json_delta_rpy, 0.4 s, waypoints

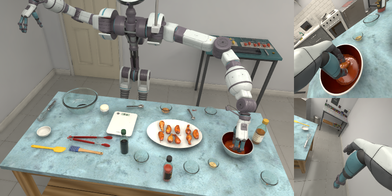R 191 -740 449, 1 0 -100, 94 -34 1, 119, tips 21 -14 152, 30 130 154, 6 130 155. L 636 821 52, 0 0 -100, -100 -8 0, 26, tips 22 -34 153, 30 -80 154, 6 -81 155. Base. Camera 1605 469 1060, -78 -16 -61, -22 97 3

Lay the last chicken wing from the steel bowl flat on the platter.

{"right": {"position": {"x": 1.0, "y": -0.2, "z": -0.5}, "thumb": {"thumb_x": -0.1, "thumb_y": 0.2, "thumb_z": 0.0}, "index": {"index_x": 0.0, "index_y": -0.1, "index_z": 0.0}, "middle": {"middle_x": -0.1, "middle_y": -0.1, "middle_z": 0.0}}, "left": {"position": {"x": 0.9, "y": 0.5, "z": 51.7}, "rotation": {"roll": 0.0, "pitch": 0.1, "yaw": 0.0}, "grip": 0.09, "thumb": {"thumb_x": -0.1, "thumb_y": -6.0, "thumb_z": -0.9}, "index": {"index_x": 0.0, "index_y": 3.3, "index_z": -0.3}, "middle": {"middle_x": 0.0, "middle_y": 4.0, "middle_z": -1.0}}, "base": {"forward": 0.1, "left": 0.0, "turn_left": 0.0}}
